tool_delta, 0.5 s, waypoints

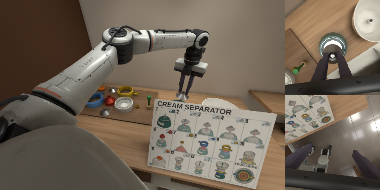R 361 245 22, 0 100 -1, 73 0 -69, 128. L 226 335 469, 6 99 8, 79 0 -61, 25. Base. Head 43 38. Camera 538, 0 61 79, 100 0 0

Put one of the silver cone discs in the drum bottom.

R500500500 L498500522500500500491 B500500500 E500500
